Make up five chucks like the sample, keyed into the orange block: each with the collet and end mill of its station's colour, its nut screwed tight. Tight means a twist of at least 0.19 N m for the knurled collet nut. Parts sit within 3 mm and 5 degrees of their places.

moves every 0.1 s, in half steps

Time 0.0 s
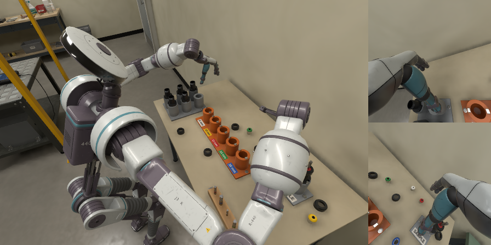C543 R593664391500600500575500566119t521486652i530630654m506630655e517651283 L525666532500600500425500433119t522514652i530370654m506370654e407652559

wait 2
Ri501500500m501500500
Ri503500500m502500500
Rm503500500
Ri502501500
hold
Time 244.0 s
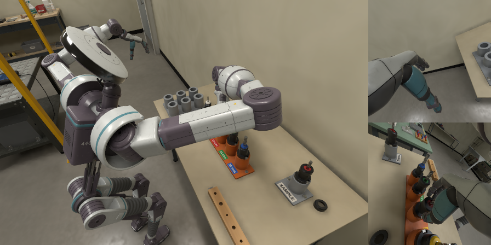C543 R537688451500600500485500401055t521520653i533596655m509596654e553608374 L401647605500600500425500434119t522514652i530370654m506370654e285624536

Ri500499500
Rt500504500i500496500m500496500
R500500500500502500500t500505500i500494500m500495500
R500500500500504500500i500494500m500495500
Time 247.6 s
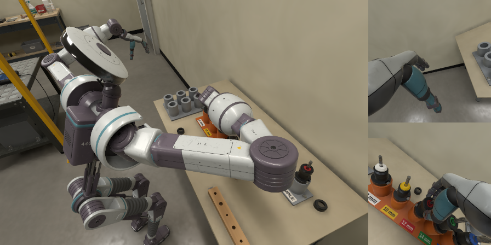C543 R537689451498600502590501543040t520527653i533588654m509587654e547615326 L401647605500600500425500433119t522514652i530370654m506370654e285623536

R495498505497604496500e538464642
R497496505497608496500e529468649
R497496505496612499500e522478642
R497498507496612501500e507458639
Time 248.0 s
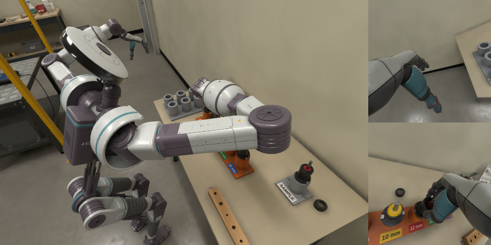C543 R536689450499600502594502466040t520527653i533588654m509587654e553610353 L401647605500600500425500433119t522514652i530370654m506370654e285623536

R497496507496592499500e495436612
R497496505496550499500
hold
hold
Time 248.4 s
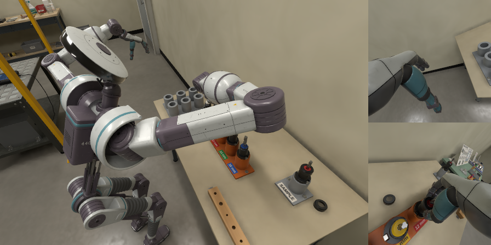C543 R536689451500600501578501437040t521527653i533588654m509587654e552603366 L401647605500600500425500434119t522514652i530370654m506370654e285623536

hold
R499496504t503517497i499490498m500492498
R499496504498496500500t500502500i500499500m500499500
R499496504500494500500t500499500i500501500m500501500
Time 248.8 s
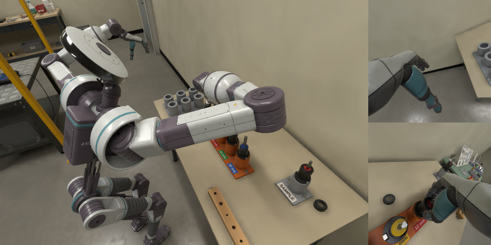C543 R536689451500600500579500438043t521526653i534590655m509588655e552602367 L401647605500600500425500434119t522514652i530370654m506370654e285623536

R499498504500492498500
R498498502500490498500t500499500i500500499e498490498
R498498502500484500500m500500499
R500498502500470500500t500496500i500503500m500504500
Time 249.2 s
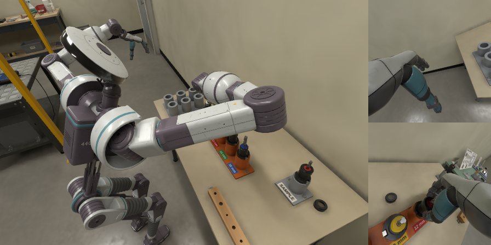C543 R536688451500600500584500446046t521525653i534592654m509590654e552601366 L401647605500600500425500434119t522514652i530370654m506370654e285623536

R500498502500454500500t500494500i500506501m500507500
R500498500500428500500t500495500i500507500m500507500e495498432
R500500498500404500500t500498500i500502500m500503500
R499500496502390500500e483520365
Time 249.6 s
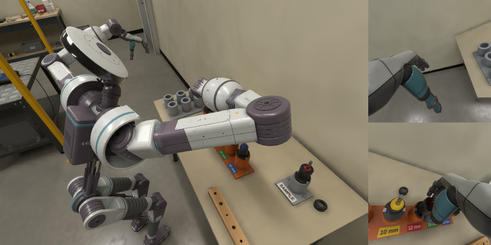C543 R536689452500600499600500499057t521520653i534597655m509597654e551602353 L401647606500600500425500434119t522514652i530370654m506370654e285623536

R501498496502390500500i500498500m500499500
R501498496504396499500e468540359
R502500498504402499500
R500500498504410501500e464536395
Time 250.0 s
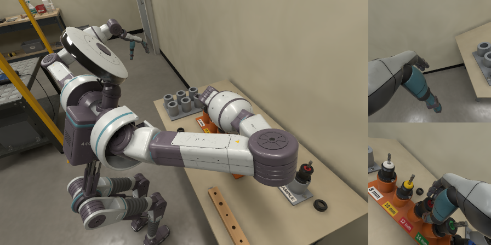C543 R536688451501600499575500567056t521520653i534596655m509596654e546609326 L401647605500600500425500434119t522514652i530370654m506370654e285623536

R502498500502418502500
R502500500502424502500
R502500500502428502500
R502500498502432502500
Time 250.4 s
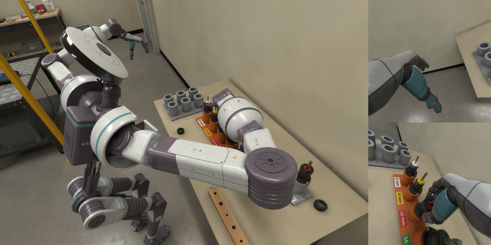C543 R536688451501600499529500596056t521520653i534596655m509596654e541613314 L401647605500600500425500434119t522514652i530370654m506370654e285624536

R502500500502436502500
R502500500501438504500e503528495
R500500502500436502500 Le500498500
R500504500500432502500e513534516
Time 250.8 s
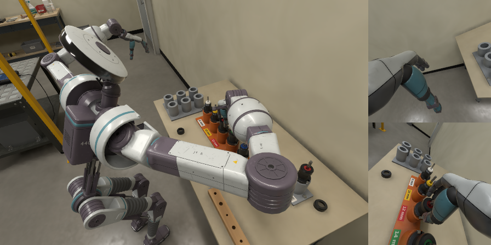C543 R536688451501600500484500599056t521520653i534596655m509596654e541617313 L401647605500600500425500433119t522514652i530370654m506370654e284622536

R500506500500432502500
R500498502500428502500
R500498500498420502500
R500500500498414502500
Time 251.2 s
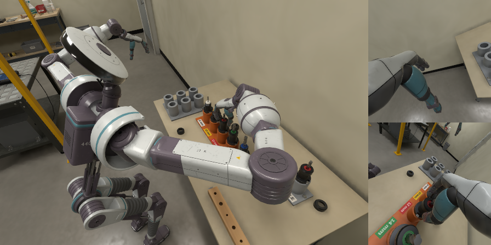C543 R536688451501600501435500576056t521520653i534596655m509596654e545621321 L401647605500600500425500433119t522514652i530370654m506370654e285624536

R500502502498404502500e533500590
R498502502498394500500
R498500502496388501500e534490618
R498502502496386501500
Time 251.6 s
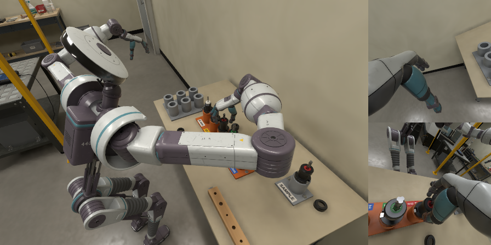C543 R536688451500600502401500511056t521520653i534596655m509596654e552621340 L401647605500600500425500433119t522514652i530370654m506370654e285624536

R499498504496388499500e522482618
R498500502496388499500e515474611
R498498500496388499500
R498500500496388499500e503482589
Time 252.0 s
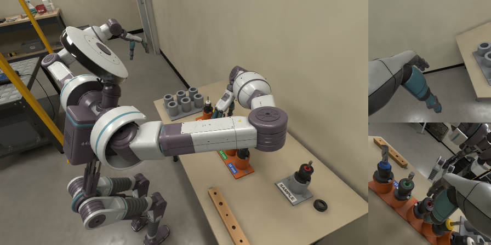C543 R536688451499600502423501436056t521520653i534596655m509596654e555618361 L401647605500600500425500433119t522514652i530370654m506370654e285623536

R498502502497388496500e495452580
R498498502497394496500e487422569
R498498500497420496500e489440542
R498496498497450496500
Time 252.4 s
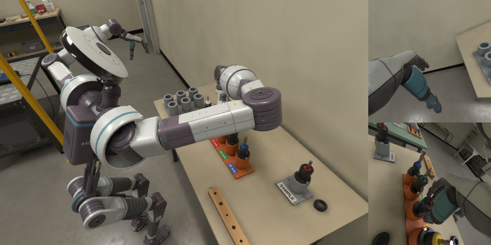C543 R536688451500600501478501402056t521520653i534596655m509596654e553608373 L401647606500600500425500434119t522514652i530370654m506370654e285623536

R500500498498476498500
hold
R502500500
hold
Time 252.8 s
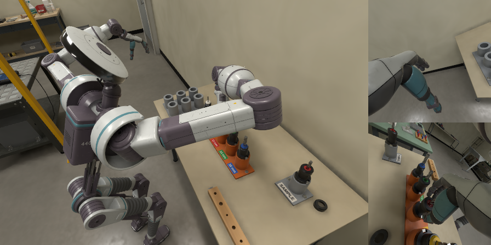C543 R536688451500600501485501401056t521520653i534596655m509596654e553607374 L401647605500600500425500434119t522514652i530370654m506370654e285623536

Rt501502500i500498500m500498500
Rt501505500i500495500m500495500
R500500500500504500500i500495500
Rt500504500i500495500m500495500
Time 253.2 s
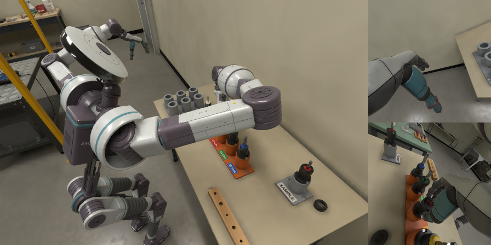C543 R536688451500600501483501401047t522524653i534591655m509592654e553607374 L401647605500600500425500434119t522514652i530370654m506370654e285623536

R500502500500504500500t500504500i500495500m500495500
R500502500500506500500t500499500i500495500m500495500
R500500500500506500500t500499500i500499500m501500500
R500500500500508500500t501513498i499494499m500496499
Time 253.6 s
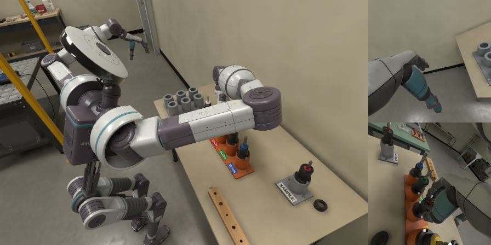C543 R536688451500600500480501402045t521523653i534589655m509589655e553607374 L401647605500600500425500434119t522514652i530370654m506370654e285623536

R500502502500516500500t502526494i498489497m500490496e500498498
R500502500500528500500t503532491i498485496m499486495
R500500500500544500500t504530492
R500500498500574500500t504531492i498483496m499485495e503508467
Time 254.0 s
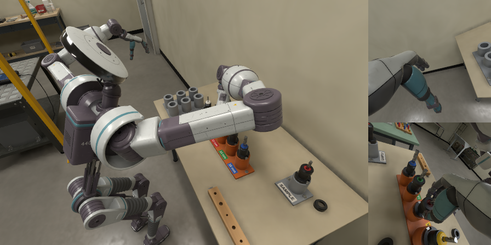C543 R536688451501600500455501411041t521527653i534588654m509587654e553608373 L401647606500600500425500433119t522514652i530370654m506370654e285623536

R500500498500600502500e502506449
R500500498502612502500m500486496
R502500498502614502500e499518409
R501500496502614502500e493514400
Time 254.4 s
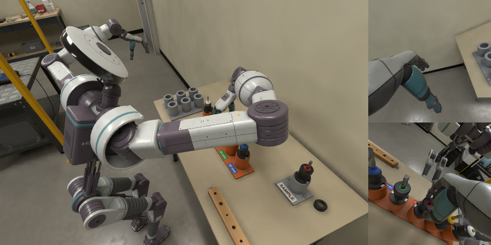C543 R536688452501600500405501470040t521526653i534588654m509587654e554610360 L401647605500600500425500434119t522514652i530370654m506370654e285623536

R499500496502614502500e486506393
R499500496502614502500
R499500496502614502500e473510379
R497500496504608501500
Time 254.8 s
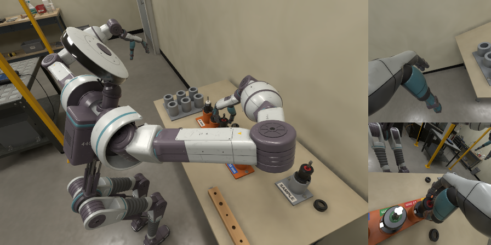C543 R537688451501600499409502541040t520526653i534587654m509587654e550612338 L401647605500600500425500434119t522514652i530370654m506370654e285624536

R497500496504602501500e466504396
R497500496504588501500
R495500497504574499500e471492436
R495500497502568500500
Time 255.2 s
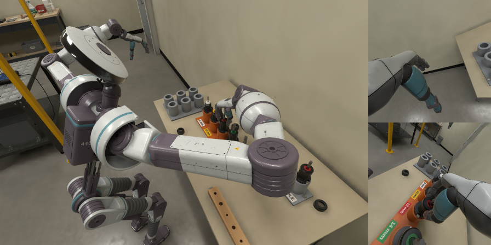C543 R537689451500600500457500590040t519526653i534587654m509587654e544611321 L401647605500600500425500434119t522514652i530370654m506370654e285623536

R496500499502566500500t507532491i498485496e480508455
R496500499502564500500e486524464
R496500499502562500500e490536467
R494500499502562498500e494540477
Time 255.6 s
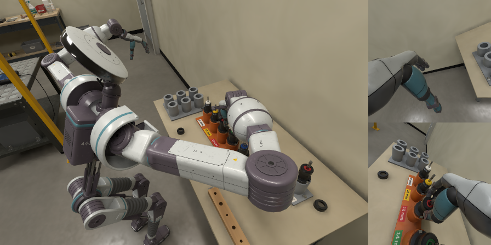C543 R537689451499600500503500600040t520527653i534588654m509587654e541615314 L401647605500600500425500434119t522514652i530370654m506370654e285623536

R494500499502564498500
R494500501500566498500
R494500501500566498500
R494500501502570498500
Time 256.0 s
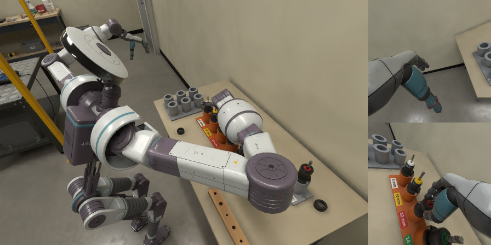C543 R537689451499600500548500588040t520527653i534588654m509587654e541617314 L401647605500600500425500434119t522514652i530370654m506370654e285623536

R494498503502576498500e523484551
R496498503500582498500
R495498505500588498500e535470602
R495498505498596498500
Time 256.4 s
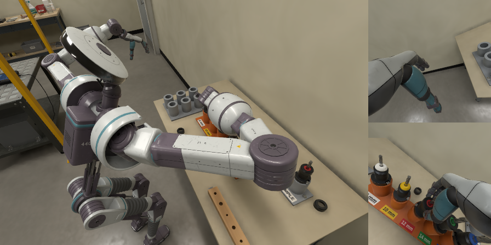C543 R537689451499600501590500543040t520527653i534588654m509587654e547614326 L401647605500600500425500434119t522514652i530370654m506370654e285624536

R497498505498604498500e536462640
R497498507498610498500
R497498507498612498500e522480642
R497500507496612501500e505452639
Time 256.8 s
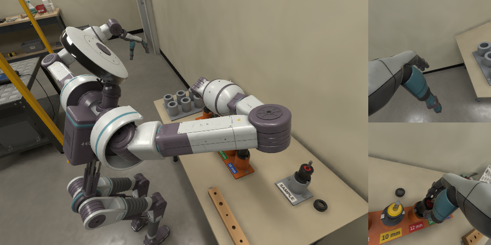C543 R536689451499600503594501466040t520527653i534588654m509587654e553609353 L401647605500600500425500433119t522514652i530370654m506370654e285623536

R497498507496592499500t507531492i498484496e493428613
R497498507496550499500
R499498504
R500498502498502500500
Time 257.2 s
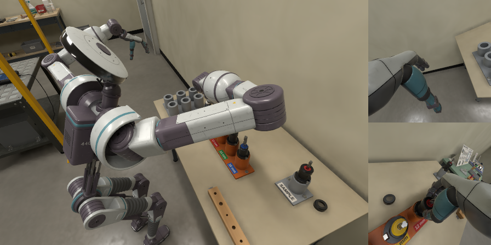C543 R536689451500600501578500438040t522527653i534589655m509587654e552601367 L401647605500600500425500434119t522514652i530370654m506370654e285623537

hold
hold
R501498506500496500500t503517496i499490498m500492497
R501498504500494500500t500501500i500499500m500499500
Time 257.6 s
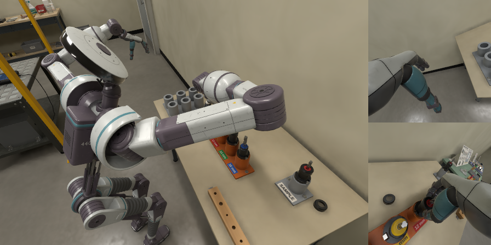C543 R536689451500600501579500438041t522527653i534589655m509588654e552601367 L401647605500600500425500434119t522514652i530370654m506370654e285623536

R501498504500494500500t500499500i500501500m500501500
R501498504500494500500
R501500504500490500500t500499500
R501500504500484498500i500501500m500500499
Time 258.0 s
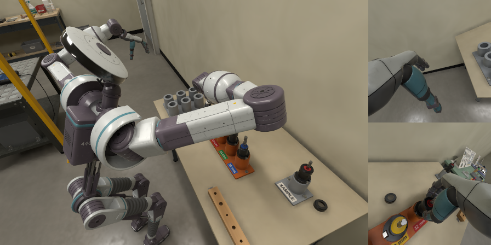C543 R536689451500600500582500443045t522525653i534591655m509590655e552601366 L401647605500600500425500434119t522514652i530370654m506370654e285623536

R500498502500472498500t500496500i500504500m500503500e499492480
R500498500500454500500t500494500i500507500m500507500
R500500500500426500500t500496500i499505500m501507500e496500428
R500502498502402500500i499501500m500503500e490508392
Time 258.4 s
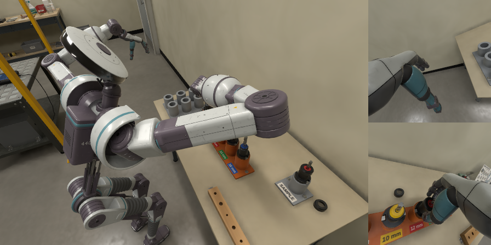C543 R536689452500600499598500480057t522520653i534597655m509597655e551600359 L401647606500600500425500434119t522514652i530370654m506370654e285623536

R499498496502390500500
R499498496502390500500e477534352
R501500496502396500500m500499500
R502500498502402502500e466542372
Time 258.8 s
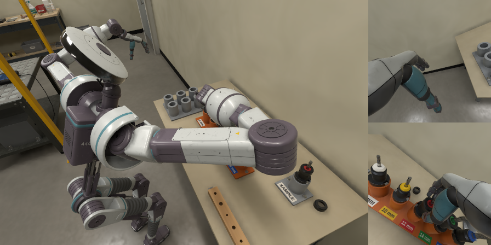C543 R536689451501600498584500554056t522520653i533596655m509596655e547605332 L401647605500600500425500434119t522514652i530370654m506370654e285623536

R502500500504410501500
R502498500504420501500e470530420
R502500498502426502500
R502500500502428502500
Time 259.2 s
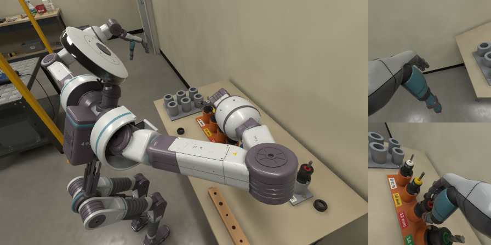C543 R536688451501600499540500591056t522520653i533596655m509596655e542611316 L401647605500600500425500434119t522514652i530370654m506370654e285623536

R502502500503432504500e489524471
R502500500503434504500e495526485
R502500500500436502500
R500500500500436502500
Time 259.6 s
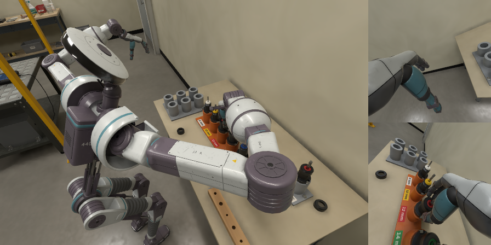C543 R536688451501600500494500600056t522520653i533596655m509596655e540615313 L401647605500600500425500434119t522514652i530370654m506370654e285624537

R500500500500436502500
R500500500500434502500
R500500500500432502500
R500502502498424502500
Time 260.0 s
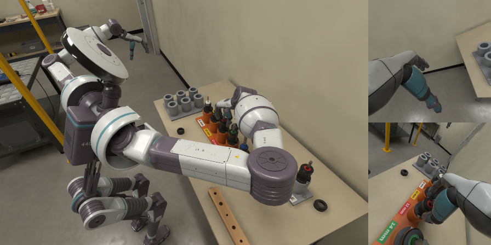C543 R536688451501600501448500586056t522520653i533596655m509596655e543617318 L401647605500600500425500434119t522514652i530370654m506370654e285624537

R500502502498416502500e530498572
R498502502498406502500
R498500502498396500500e534494608
R498502502496388501500
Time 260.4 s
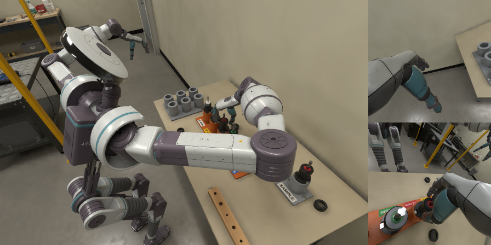C543 R536689451501600502405500532056t522520653i533596655m509596655e550617334 L401647605500600500425500433119t522514652i530370654m506370654e285624536

R498498502496384501500e527488625
R498500502496384501500
R498500502496384499500e513486615
R498500502496400499500
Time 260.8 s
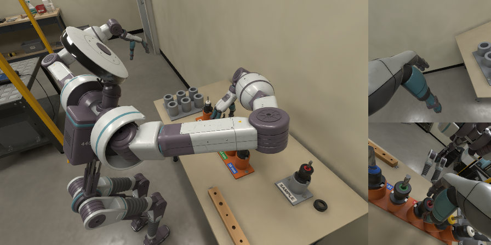C543 R536689451500600502412501452056t522520653i533596655m509596655e554616357 L401647605500600500425500434119t522514652i530370654m506370654e285623537

R498498502496430499500
R500502500496462499500e500490536
R500500498498484498500
hold
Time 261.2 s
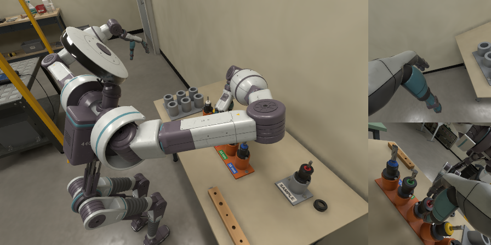C543 R536688451500600501427500432056t522520653i533596655m509596655e554614365 L401647605500600500425500434119t522514652i530370654m506370654e285624536

hold
hold
R500502500500502500500t500503500i500496500m500496500
R500502500500504500500t500505500i500495500m500495500
R500500500500504500500i500495500m500495500
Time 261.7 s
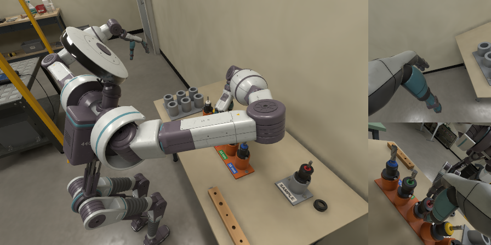C543 R536689451500600501426500433050t522522653i533593655m509593655e554614365 L401647605500600500425500434119t522514652i530370654m506370654e285624536

R500500500500504500500t500504500i500494500m500495500
R500500500500506500500t500499500i500495500m500495500
R500502500500506500500i500494500m500495500
R500502500500508500500i500500499m500495500
